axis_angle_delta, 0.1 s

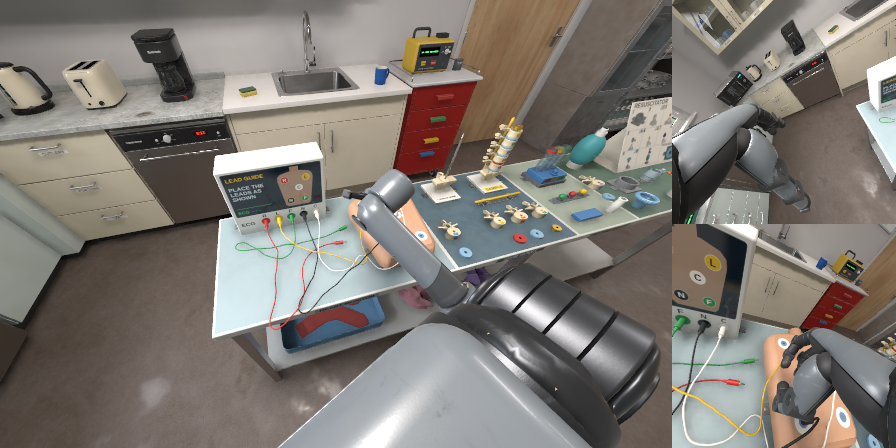R 463 -401 158, 12 14 -98, 69 -72 -2, 9, tips 17 28 108, 26 64 109, 6 44 75, -13 40 67. L 521 294 598, 0 0 -100, -100 0 0, 96, tips 17 13 122, 29 -106 123, 6 -107 125, -18 -107 121. Base. Head -36 47. Camera 115 -47 662, 55 -40 -74, -59 -81 0

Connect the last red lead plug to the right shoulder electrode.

right position: 3.3 2.6 -0.8; rotation: -0.81 0.58 0.10 9.6; thumb: 0.0 0.0 0.0; index: 0.0 0.0 0.0; middle: 0.0 0.0 0.0; ring: 0.0 0.0 0.0
left position: 0.0 0.0 0.0
base: 0.0 0.0 0.0
